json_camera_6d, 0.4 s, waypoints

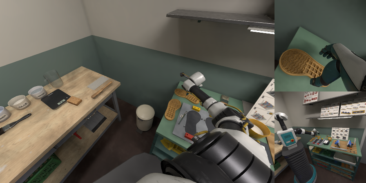R 440 -6 845, -1 70 71, 68 -52 51, 80, tips 15 -1 124, 21 94 126, 4 94 125, -13 95 122, -28 96 107. Base. Head -30 45. Camera 671, 0 -70 -71
{"arm": {"position": [0.440, -0.006, 0.845], "rotation": [-0.729, -0.492, 0.476, 0.684, -0.518, 0.513], "gripper": 0.080, "thumb": [0.015, -0.001, 0.124], "index": [0.021, 0.094, 0.126], "middle": [0.004, 0.094, 0.125], "ring": [-0.013, 0.095, 0.122], "little": [-0.028, 0.096, 0.107]}, "base": [0.000, 0.000, 0.000], "head": [-0.524, 0.785]}

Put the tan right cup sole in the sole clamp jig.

{"arm": {"position": [0.438, 0.033, 0.884], "rotation": [-0.720, -0.494, 0.487, 0.694, -0.514, 0.505], "gripper": 0.081, "thumb": [0.015, -0.001, 0.125], "index": [0.021, 0.094, 0.126], "middle": [0.004, 0.094, 0.125], "ring": [-0.013, 0.095, 0.122], "little": [-0.027, 0.096, 0.107]}, "base": [0.000, 0.000, 0.000], "head": [-0.522, 0.784]}
